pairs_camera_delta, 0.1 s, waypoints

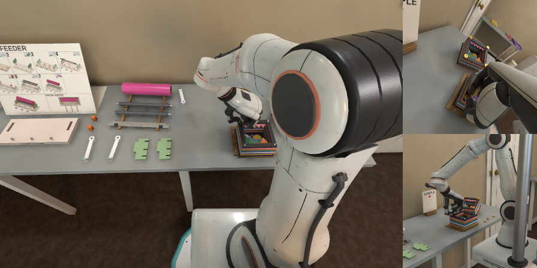R 160 -49 786, 0 57 82, 100 -4 3, 0, tips 24 52 154, 26 82 156, 9 62 98, -14 58 88, -30 57 79. Base. Head 0 54. Camera 1473, 0 -58 -81

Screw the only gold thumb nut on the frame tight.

position x=-4 y=-1 z=+4 rotation rx=-0.8 ry=+30.9 rz=+43.7 thumb thumb_x=+1 thumb_y=+7 thumb_z=-3 index index_x=+1 index_y=-6 index_z=-2 middle middle_x=+0 middle_y=+1 middle_z=-4 ring ring_x=-1 ring_y=+1 ring_z=-3 little little_x=+0 little_y=+1 little_z=-2 | base forward=+0 left=+0 turn_left=+0.0 | head pan=+0.4 tilt=-0.6
